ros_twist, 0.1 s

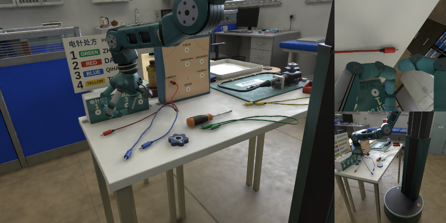R 488 -183 53, 47 28 -84, 72 42 54, 14, tips 0 2 133, 19 11 136, -20 11 136. Base. Camera 231 481 348, 11 -92 -39, -99 -8 -7

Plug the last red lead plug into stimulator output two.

twist: {linear: {x: 0.000, y: 0.000, z: 0.000}, angular: {x: 0.00, y: 0.00, z: 0.00}}
gripper: {position: 0.025}
thumb: {thumb_x: 0.000, thumb_y: 0.063, thumb_z: -0.070}
index: {index_x: 0.000, index_y: 0.000, index_z: 0.000}
middle: {middle_x: 0.000, middle_y: 0.000, middle_z: 0.000}
cmd_vel: {linear: {x: 0.000, y: 0.000}, angular: {z: 0.00}}
